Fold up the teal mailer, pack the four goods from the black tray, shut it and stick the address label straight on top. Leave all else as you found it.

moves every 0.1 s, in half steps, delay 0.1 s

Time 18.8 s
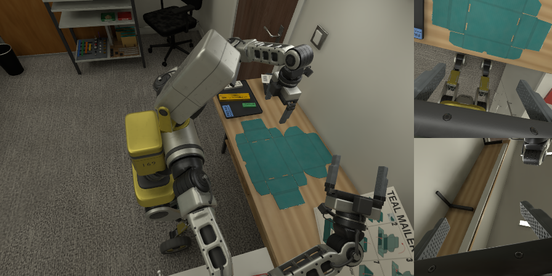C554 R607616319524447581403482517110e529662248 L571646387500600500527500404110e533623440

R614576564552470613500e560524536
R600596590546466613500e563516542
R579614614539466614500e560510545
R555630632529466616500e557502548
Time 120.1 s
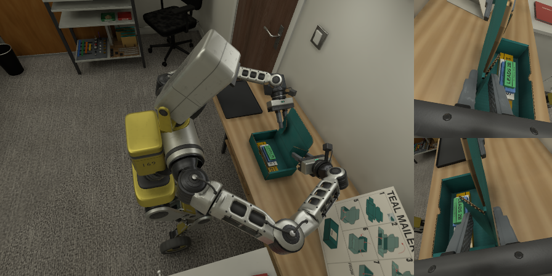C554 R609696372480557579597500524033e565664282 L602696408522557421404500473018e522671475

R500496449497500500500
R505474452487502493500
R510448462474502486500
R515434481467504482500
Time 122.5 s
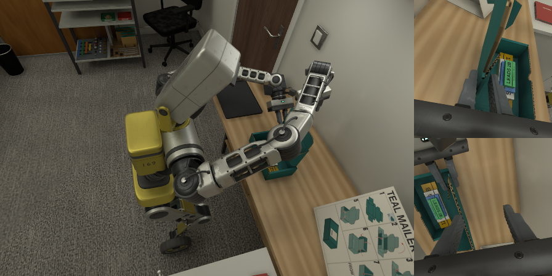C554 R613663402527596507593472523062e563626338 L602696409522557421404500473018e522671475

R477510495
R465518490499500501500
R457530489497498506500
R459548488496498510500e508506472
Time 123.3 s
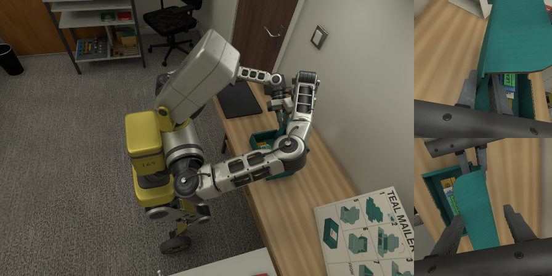C554 R601674399517598504595482525062e566629330 L602695409523557421404500472019e521671475

R507554501495500520500
R504532501496500516500
R501510501499500510482
R504496501499500504500
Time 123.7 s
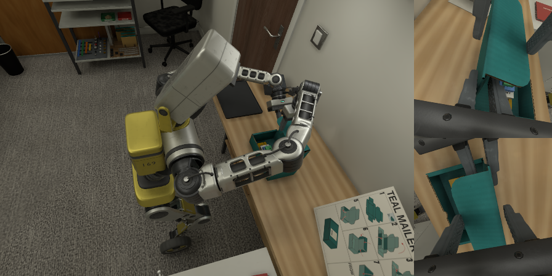C554 R601685399502600501597498525062e568636334 L602696409523557421404500472018e521671475

R510490501499500501487
L493500501500504500500
L485500507500506500515
L473500519
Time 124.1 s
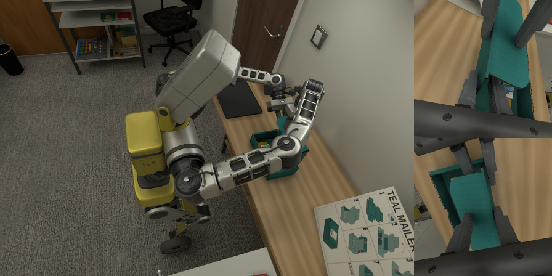C554 R602684399499600500597501525034e567637336 L602696409522557421404500473018e521671475

L469500531500502500538
R503502500 L474500541
L479504547501500501493
L495518557506500503500
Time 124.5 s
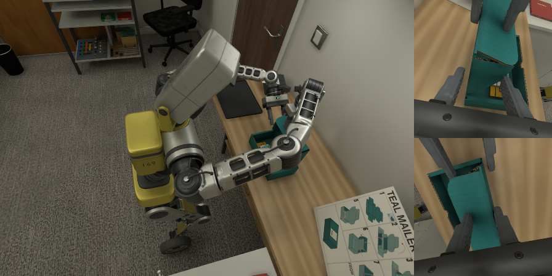C554 R602683399500600500597500525033e567637336 L596696415521557421403501475056e516672480

L516534558509500503474
L537554539510500504500
L548566514511500503477
L547570484511502503500e548508451
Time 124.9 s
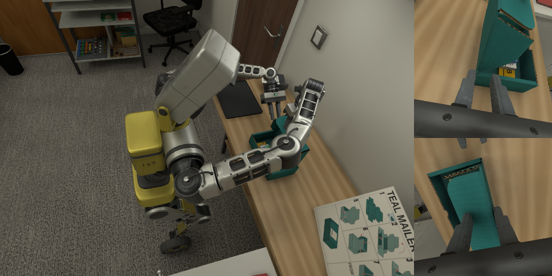C554 R602683399500600500597500525033e567636337 L598703426520562424403500475024e516673479

L536568466511500503500
L525554457513498501500
L512538462511500503500
L504520476507500501500
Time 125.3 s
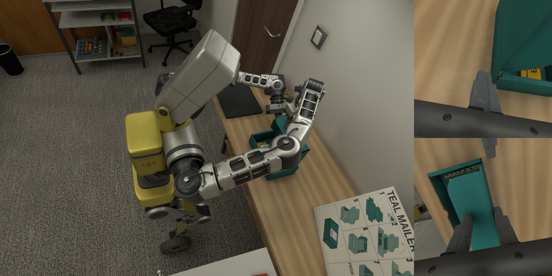C554 R602683399500600500597500525033e567637337 L606716420518568429403500475000e525675470

hold
hold
hold
R477512492501496493500e505488466 L494500497500496500500
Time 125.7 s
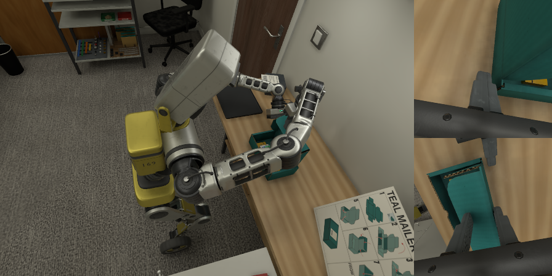C554 R602683399500600500597500525033e567637337 L607719417517571431403500475000e526676468

R452524484504494487500e511484438 L487500496500492500500
R440536481505496483500e509488431 L486500497
R443546481505498480503
R449556484505500477500 L497502500
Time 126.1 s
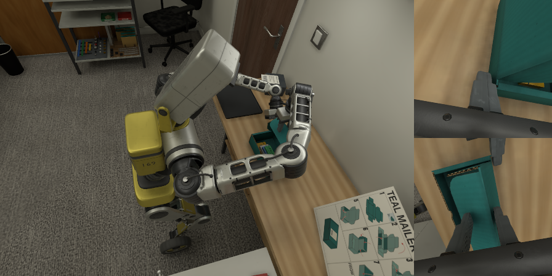C554 R594686397509600503596491528033e569634326 L605719417520570432404500472000e524676471

R456560485507500476503
R466558489507500476500
R476550493507500479500
R484544496505500483500
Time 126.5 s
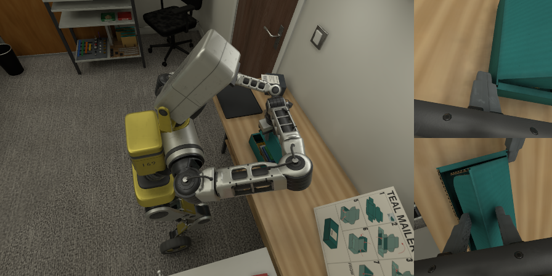C554 R584697394526596508592472527039e569634318 L604719417520570432404500472000e523676471

R491538497504500487504
R497532500e501506507
R500528500500500497504
R500522500500500500500
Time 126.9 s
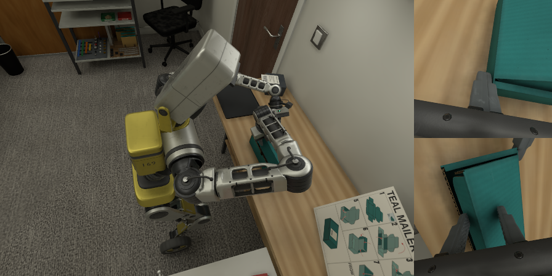C554 R582705393536593511589462526044e570635318 L604719417520571432404500472000e523676471

R499518499500502503500
R490518496496502516500
R482520493492500528518
R479518493490500533500
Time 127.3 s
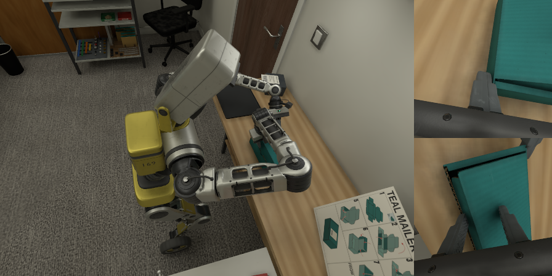C554 R581708393533594510590466526048e570637319 L604719417520570432404500472000e523676471

R480514495492500531509
R484514496493500527500
R489512497493500524504
R493510499495500520500
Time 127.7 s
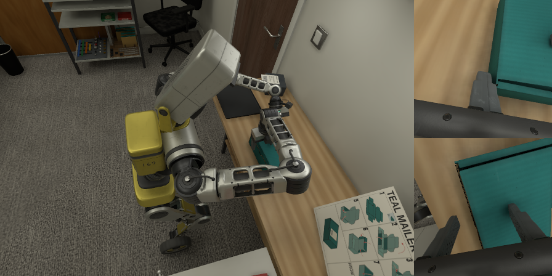C554 R577711392511599504595488528076e571641319 L604719417520571432404500472000e523676471

R497508500496500516500
R499508501497500509500
R500508500
R500506500
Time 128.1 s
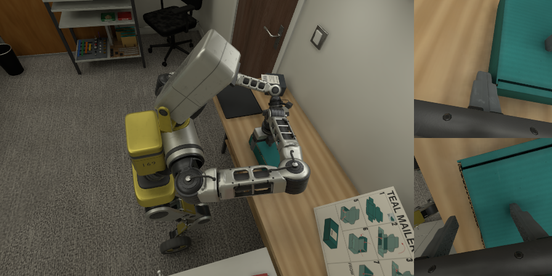C554 R576713392500600500596499528080e572644321 L604719417520571432404500472000e523676471

hold
hold
hold
R500476500e496480501 L502488524
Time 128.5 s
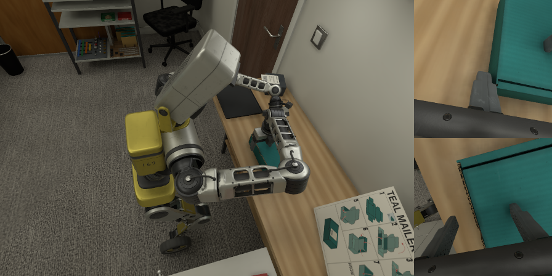C554 R576713392500600500596499528080e572644321 L604719417520571432404500472000e523676471

R500454500500502500495 L502472549501500499500
R504452499500516500500 L495460576508500489500
R510466493500530500495 L487458591515500479500
R514474491500536500500 L476462599520500474500e437472561
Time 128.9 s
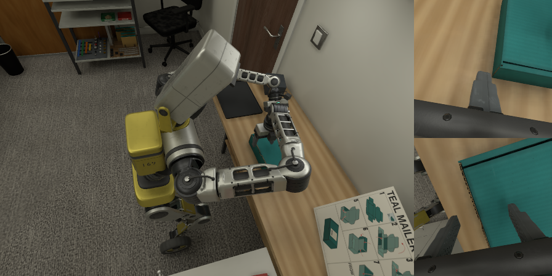C554 R577705391500600500598500520070e571640320 L604713429524572435404507472000e521673475

R515476493500538500496 L470466599518500473514e431474559
R518478493500538500500 L467466599518500473509
R521480493500538500495 L467466599518500473500
R524482496500538500500 L467470599520500474508
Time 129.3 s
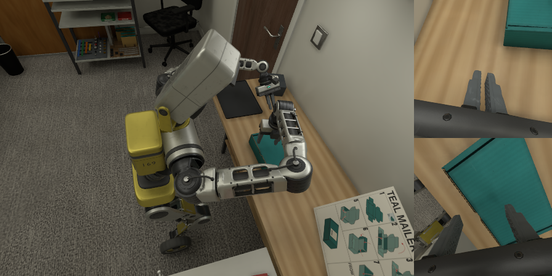C554 R580700389500600500600500492061e570637319 L597705450539574446408530475008e506668487

R525484497500538500495 L470472599518500476516
R525486497500538500500 L474478603517500474500
R525488497500536500495e496488504 L477486606518500473504e439490519
R527490498500536500500 L478494608520500474500
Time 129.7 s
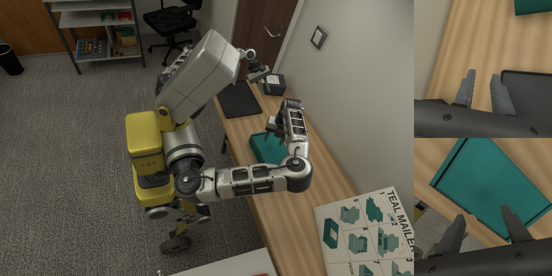C554 R587697389500600500592500461051e570635319 L590699475555571457417553481028e488666495

R530492498500538500495 L481498608520500474500
R530494498500538500500 L483504609518500473500
R528494500500536500495 L484506608518500473500
R528492500500538500500 L485504598518500473500
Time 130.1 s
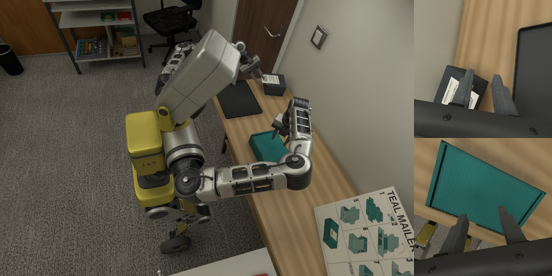C554 R592695388500600500579500439041e570635320 L586699496567565465428568489028e481666497

R528494500500538500495 L490504585521500473500
R530494498500538500500e497494514 L491504567521500473500
R527494498500534500500 L493502547517500474500
R517494500500520500500 L497500525510498484500
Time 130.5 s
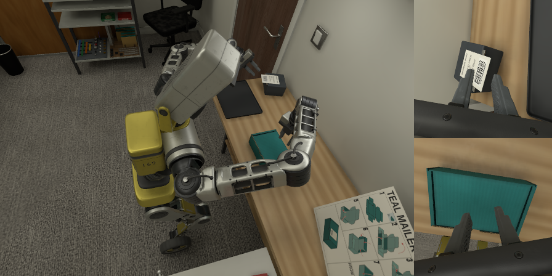C554 R598694388500600500559500419036e569634322 L584700513579555474443582500028e475669497

L500500508
R500500500500502500500
hold
R500500500
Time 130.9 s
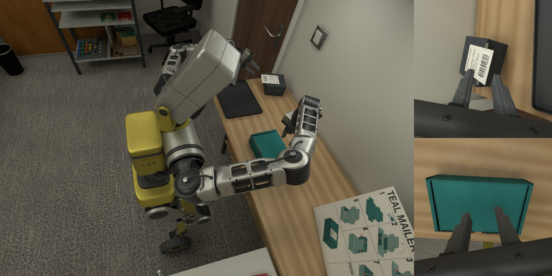C554 R600693388500600500554500416036e569634323 L584700515582552476447585502028e474669497

R503500500500502500496 L501504499500502497500
R513498498500514500500 L513524496496508490500e516512496
R523496500500530500494 L525544494493514482500e538538490
R525496500500538500500 L541544495493518479500e565562477
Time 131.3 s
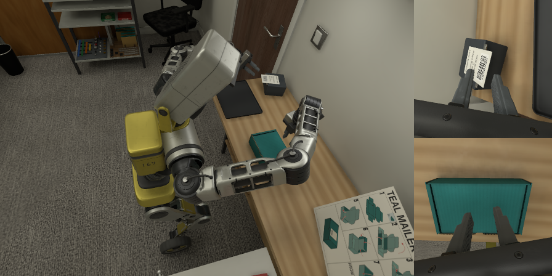C554 R601693388500600500547500412028e569634324 L586703514583547472451587502028e475671497

R520496500500534500500 L548536494491516480500e580564467
R511496500500522500500 L547520492493510487500e576540468
L538508495
L523498500
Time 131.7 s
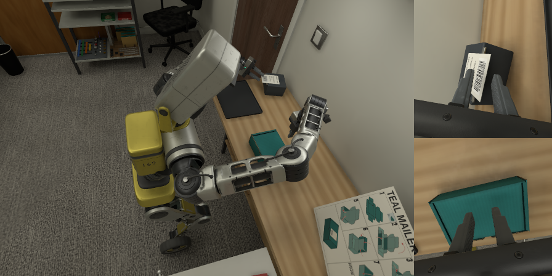C554 R605692388500600500528500404028e569634326 L595710513585535461462593501028e490682491

hold
L500500500
hold
hold
L500500500500500500472
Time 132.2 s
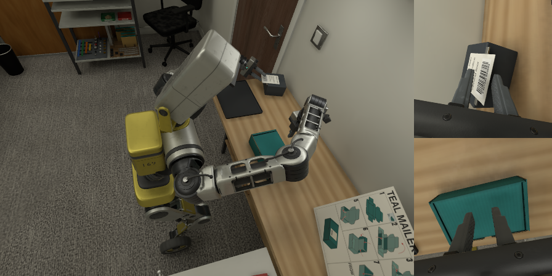C554 R605692388500600500528500404028e569634326 L597709513585536462462593502028e494682490

hold
hold
hold
hold
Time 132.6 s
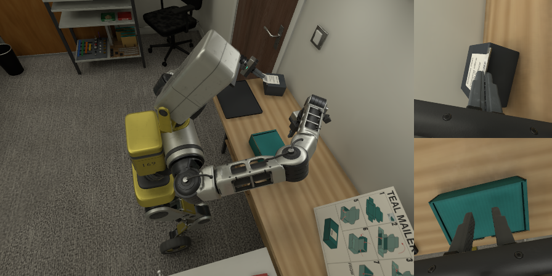C554 R605692388500600500528500404028e569634326 L597709513585535462463593502000e494682490

hold
L496496501
L493484501
L489464500
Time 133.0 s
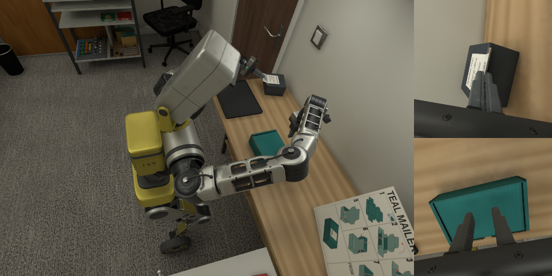C554 R605692388500600500528500404028e569634326 L597709513585535462463593502000e494682490

R500498500 L486450500
L486438492
L484432479
L485448446500496500500
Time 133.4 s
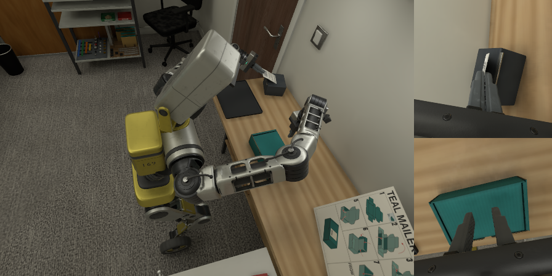C554 R605692388500600500528500404028e569634326 L594699513585536462462593502000e488678493

L489474414500494500500e432478518
L490492395499494501500
L490496393499494501500
L492500391499494501500
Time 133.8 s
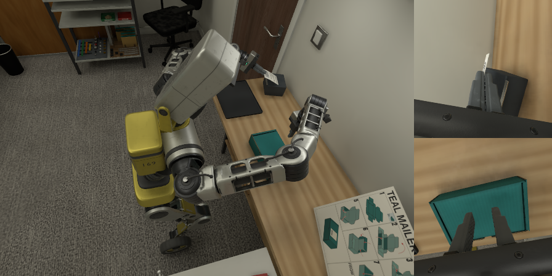C554 R605692388500600500528500404028e569634326 L592691497587536465461592500000e475673496

L493500395500494500500
L493500401500494500500
L493500410499494501500e503480503
L494500415499494501500e510486501
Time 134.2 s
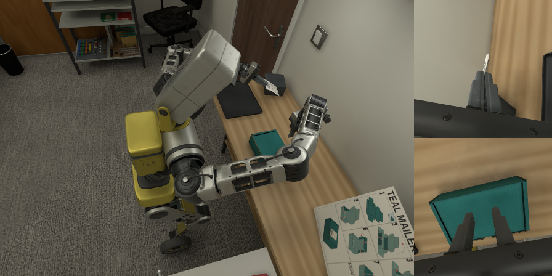C554 R605692388500600500528500404028e569634326 L590691474588537470461592498000e470670497

L495500417500496503500
L494500415500496503500
L493502410499494501500
L493500401499492501500
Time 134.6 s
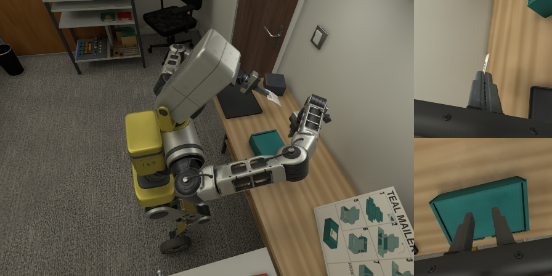C554 R605692388500600500528500404028e569634326 L589692456588538473459591497000e473669497

L495500397499492501500
L495498397500492500500
L493498395500492500500
L492500394499492501500
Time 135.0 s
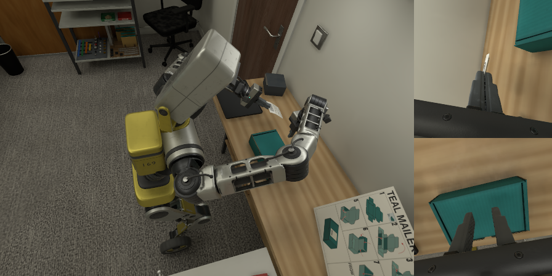C554 R605692388500600500528500404028e569634326 L588692434589539477459591494000e485680493

L493502395500492503500
L493502395501492501500
L495502394501492501500
L496506395499492501500
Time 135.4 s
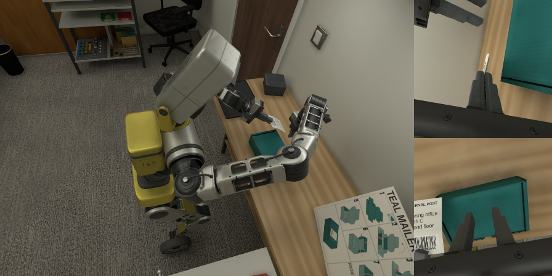C554 R605692388500600500528500404028e569634326 L586692411590540483459591492000e503691481

L498510405499492501500
L498512417500492503500
L499510435501494501500
L500508452501494501500
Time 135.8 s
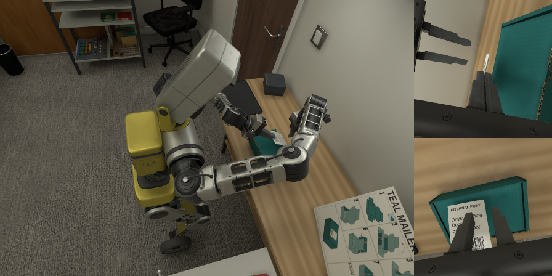C554 R605692388500600500528500404028e569634326 L586693390591541488458590489000e519698461

L500506475
L501502490499498501500
hold
hold
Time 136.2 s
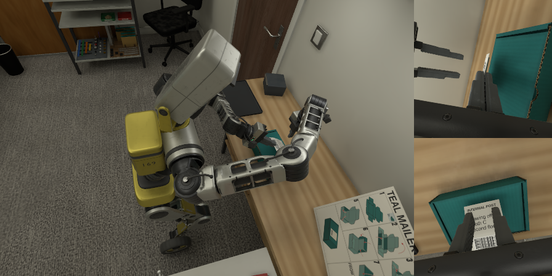C554 R605692388500600500528500404028e569634326 L586694383591541491458590488000e523700453

L499518501
R500504500 L497536500
R494528503 L496538499
R490552504500498500500 L494532497
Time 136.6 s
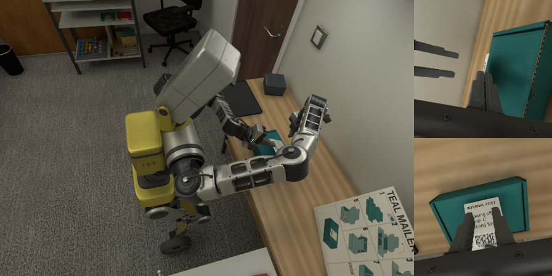C554 R605692388500600500528500404028e569634326 L585698383591542491458590487000e521701454

R487564502 L491532497
R489564497 L489532497
R491556497 L489530497
R494546500e503514500 L490526496
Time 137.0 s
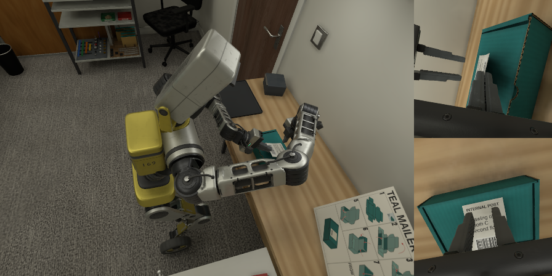C554 R603705388500600500529500404028e571640325 L584705383591541491458590487000e518705454

R497532500 L494516497
R500522500
R500514500
R500508500 L500500500500500500514
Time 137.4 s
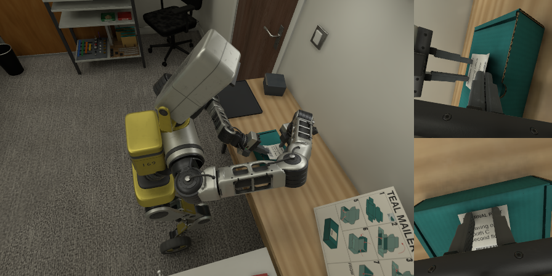C554 R602713388500600500529500404028e571643325 L582709382591541491458590487000e516706454

L500500500500500500510
hold
hold
hold
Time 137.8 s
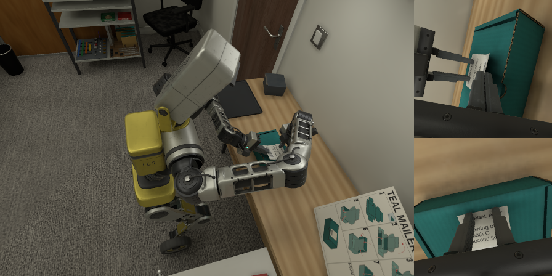C554 R602713388500600500529500404028e571643325 L582709382591541491458590487000e516706454

hold
hold
hold
L497498500
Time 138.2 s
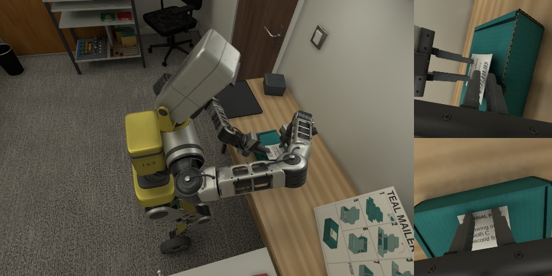C554 R602713388500600500529500404028e571643325 L582709382591541491458590487010e516706454

L480490495e506498497
L463486489e506502491
L452498484500498500503e497512486
L450518482500498500490
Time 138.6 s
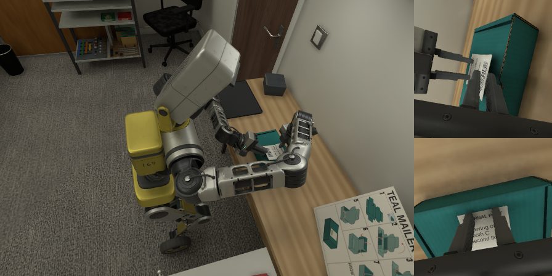C554 R602713388500600500529500404028e571643325 L578707381591541491458590487010e517707454

L470540485
R497508500 L496554487
R487508496 L516542496
R476508493 L523522503
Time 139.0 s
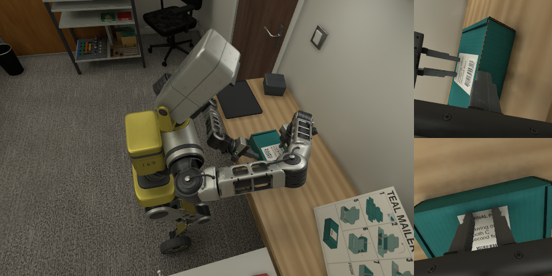C554 R602713388500600500529500404028e571643325 L572714378591541492458590487000e514711451

R463508489 L518506504
R456508488
R455508486
R453508485e497486480
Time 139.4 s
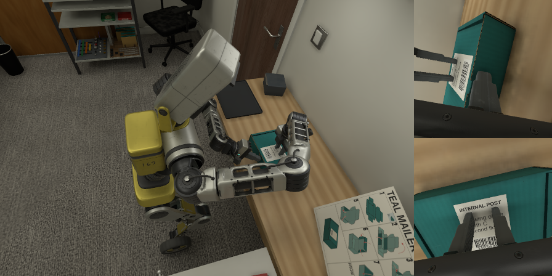C554 R596713387501600500529500404028e571641321 L574717378591541492458590487000e513711452

R453508485
R453508485
R456508488
R463508489
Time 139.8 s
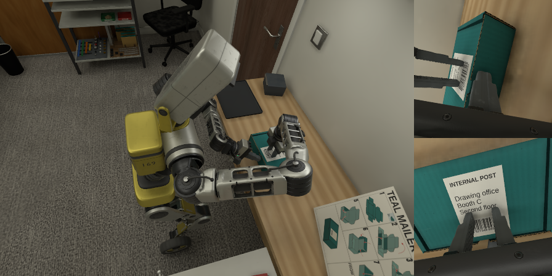C554 R587713384501600500529500404028e571638316 L574717378591541492458590487000e513711452

R476508493
R487508496
hold
hold
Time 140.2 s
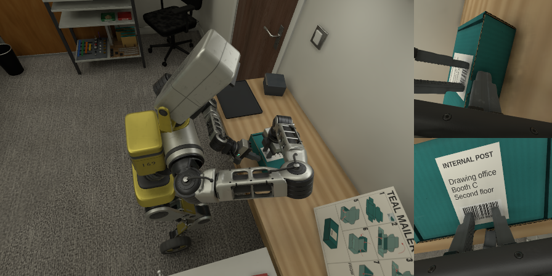C554 R582713382501600500529500404028e570637314 L574717378591541492458590487000e513711452

R499486499
R501464496500500503509 L500500500
R514436483 L489496497
R522428463500500500532e485466461 L474490492
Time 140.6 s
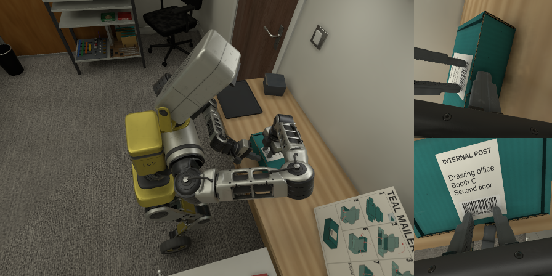C554 R582710382500600500529500404037e570635313 L575717378591541492458590487000e513711452

R532434442 L466482489
R535450428500500500513 L462472490500502500537
R536456420 L466464495
R535458422 L473460499500500500540
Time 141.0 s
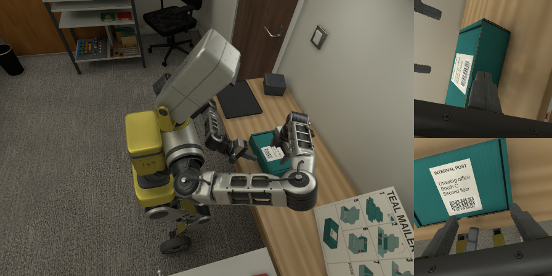C554 R589695368500600501529501404080e566630298 L567712376591541491458590487028e514712449

R532464433e481492454 L479462502500498500533e517492489
R525474449 L484470502
R514486472 L493484501
hold
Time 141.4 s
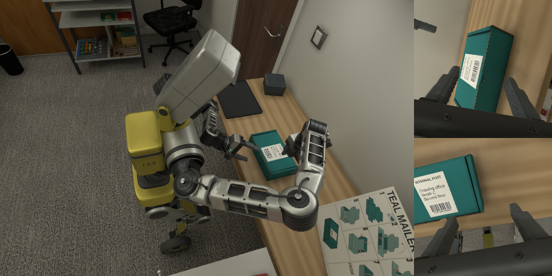C554 R595689356500600501529501404080e563629291 L563705376591541492458590487070e516711447

hold
L500500500
R500500500
hold
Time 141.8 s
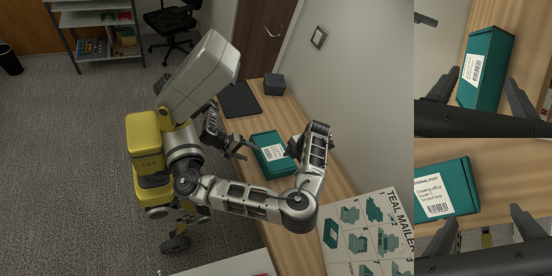C554 R595688355500600500529500404080e563629290 L563705376591541492458590487070e516711447

hold
hold
hold
hold
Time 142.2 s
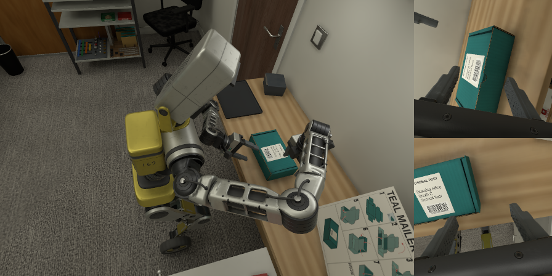C554 R595688355500600500529500404080e563629290 L563704376591541492458590487070e516711447

hold
hold
hold
hold
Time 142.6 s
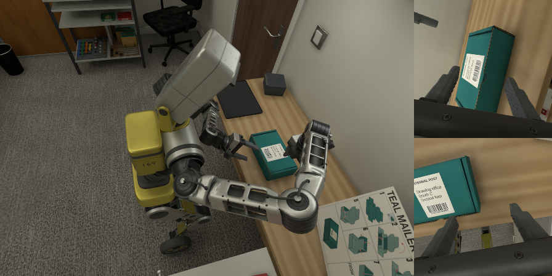C554 R595688355500600500529500404080e563629290 L563704376591541492458590487070e516711447

done
